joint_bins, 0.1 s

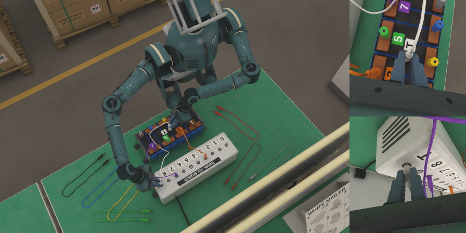R joints 100 72 -111 61 135 -71 -81, 513 -498 147, 32 49 -81, -86 51 -3, 10. L joints 90 -17 -95 88 -101 50 -161, 284 -294 149, 0 -59 -81, -100 0 -1, 10. Torso joints 370. Base. Camera 948 -601 1617, -42 21 -88, 52 85 -4

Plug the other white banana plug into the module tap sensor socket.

127 127 128 127 129 128 128 0 128 128 128 128 128 128 127 1 128 128 128 128
